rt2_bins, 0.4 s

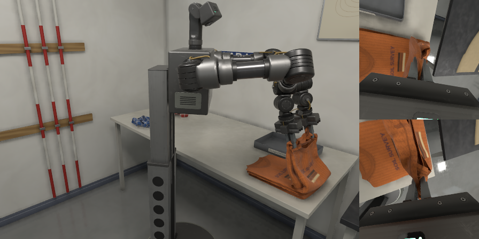R 529 -65 249, 30 -5 -95, 73 -63 27, 9. L 655 87 245, 34 -1 -94, 73 -63 27, 8. Base. Camera 194 -1206 736, -17 93 -32, 98 18 1

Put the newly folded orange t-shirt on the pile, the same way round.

0 103 147 105 125 123 127 241 104 147 106 124 123 126 244 128 128 128
